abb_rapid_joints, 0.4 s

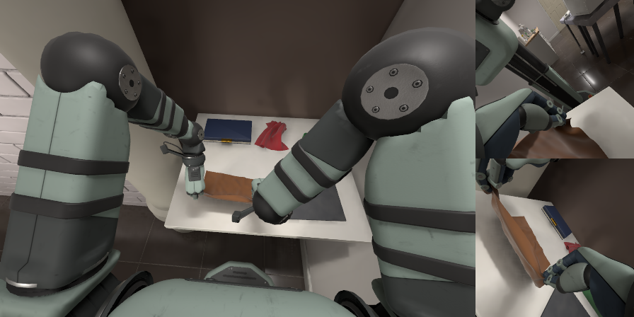R joints 138 -13 45 139 43 29 38, 364 -34 126, 0 0 -100, 99 16 0, 0, tips 12 34 105, 20 40 105, 5 40 105, -8 36 47. L joints 131 -5 1 106 -18 -61 -147, 362 167 126, -2 9 -100, 97 25 0, 0, tips 12 -36 105, 20 -40 105, 6 -40 106, -8 -36 47. Torso joints 788. Base. Head 5 54. Camera 127 7 671, 58 5 -81, 8 -100 0
T_ROB_R: MoveAbsJ [137.9,-13.0,45.2,138.9,42.8,28.9,38.4], vmax, fine, tool0;
T_ROB_R: g_MoveTo 0.0;
T_ROB_R: Set_thumb [12.4,34.4,104.6];
T_ROB_R: Set_index [19.6,39.8,104.8];
T_ROB_R: Set_middle [5.3,40.4,105.2];
T_ROB_R: Set_ring [-8.4,36.0,46.7];
T_ROB_L: MoveAbsJ [131.3,-4.8,1.3,105.7,-18.4,-60.9,-147.0], vmax, fine, tool0;
T_ROB_L: g_MoveTo 0.0;
T_ROB_L: Set_thumb [12.2,-35.8,105.3];
T_ROB_L: Set_index [20.2,-39.9,104.9];
T_ROB_L: Set_middle [5.5,-39.6,106.0];
T_ROB_L: Set_ring [-8.5,-36.2,46.8];
Set_torso [787.6];
Set_base [0.0,0.0,0.0];
Set_head [4.6,54.4];

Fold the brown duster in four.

T_ROB_R: MoveAbsJ [136.8,-13.1,45.9,139.0,44.4,29.4,39.3], vmax, fine, tool0;
T_ROB_R: Set_thumb [16.8,66.0,87.0];
T_ROB_R: Set_index [14.6,24.4,97.3];
T_ROB_R: Set_middle [3.5,25.9,95.6];
T_ROB_R: Set_ring [-8.4,36.1,46.6];
T_ROB_L: MoveAbsJ [131.2,-4.9,1.2,106.2,-18.4,-60.3,-147.3], vmax, fine, tool0;
T_ROB_L: Set_thumb [17.3,-70.1,85.8];
T_ROB_L: Set_index [14.6,-25.9,97.2];
T_ROB_L: Set_middle [2.4,-23.0,94.1];
T_ROB_L: Set_ring [-8.4,-35.5,47.3];
Set_base [0.0,0.2,0.0];
